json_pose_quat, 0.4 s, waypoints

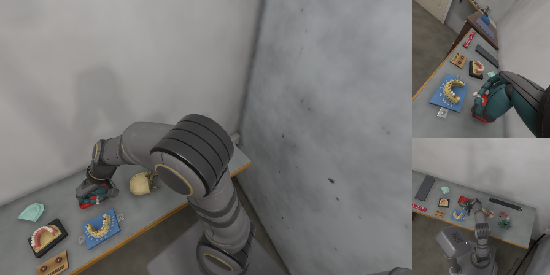R 404 216 130, -1 -2 -100, 42 91 -2, 0, tips 15 29 91, 16 47 92, 6 37 56. Base. Head -39 48. Camera 1 109 688, 52 -43 -74, -63 -78 0
{"arm": {"position": [0.404, 0.216, 0.130], "rotation": [0.003, -0.213, -0.977, 0.010], "gripper": 0.000, "thumb": [0.015, 0.029, 0.091], "index": [0.016, 0.047, 0.092], "middle": [0.006, 0.037, 0.056]}, "base": [0.000, 0.000, 0.000], "head": [-0.682, 0.830]}

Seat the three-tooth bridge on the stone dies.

{"arm": {"position": [0.395, 0.289, 0.061], "rotation": [0.002, 0.053, -0.999, 0.003], "thumb": [0.015, 0.033, 0.089], "index": [0.016, 0.043, 0.091]}}
